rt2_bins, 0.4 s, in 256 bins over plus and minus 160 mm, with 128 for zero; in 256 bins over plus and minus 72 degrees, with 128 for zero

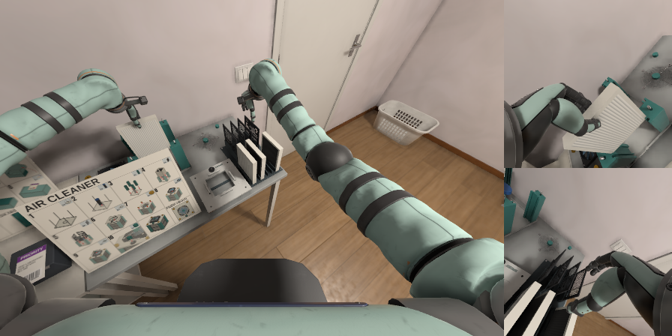R 647 13 304, 0 -1 -100, 92 40 0, 64, tips 13 1 104, 18 77 106, 4 78 105. L 587 411 306, 1 0 -100, -88 -47 -1, 14, tips 13 -26 104, 18 -53 106, 3 -52 106. Base. Head 0 52. Camera 78 2 706, 61 0 -79, 0 -100 0

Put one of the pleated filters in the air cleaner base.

0 128 128 128 128 128 128 52 128 128 128 128 128 128 128 128 128 125 127 94 127 129 129 253 128 128 128 128 128 128 128 128 128 128 128 128 128 128
